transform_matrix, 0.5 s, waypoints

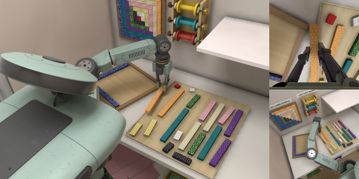R 758 18 66, 0 0 -100, 14 -99 0, 24. Base. Camera -198 -526 939, 62 47 -63, 56 -82 -6
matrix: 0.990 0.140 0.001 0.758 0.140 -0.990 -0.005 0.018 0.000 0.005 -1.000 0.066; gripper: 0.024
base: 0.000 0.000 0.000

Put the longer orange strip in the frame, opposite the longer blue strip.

matrix: 0.731 0.682 -0.001 0.811 0.682 -0.731 0.000 0.148 -0.001 -0.001 -1.000 0.068; gripper: 0.014
